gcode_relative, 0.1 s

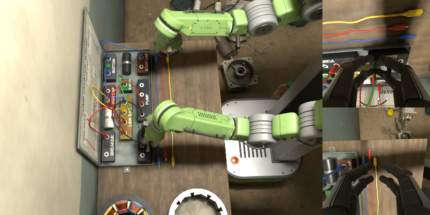R 491 -185 100, 0 -17 -99, -100 -1 0, 13, tips 18 -14 147, 18 14 147, -18 15 147, -18 -14 147. L 578 140 71, 31 -4 -95, 12 99 0, 12, tips 18 14 147, 18 -14 147, -18 -11 145, -18 7 145. Base. Camera 513 462 1274, 1 -33 -94, -100 2 -2

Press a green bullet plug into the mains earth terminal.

T1 G91 G1 X0.5 Y-1.4 Z-7.0 A-6.1 B-0.1 C0.0 S12.7
T2 G91 G1 X0.6 Y-0.1 Z5.7 A-0.4 B-0.6 C0.0 S12.9
T2 M100 (middle) 0.0 -1.0 1.0
T2 M100 (ring) 0.0 2.0 0.0
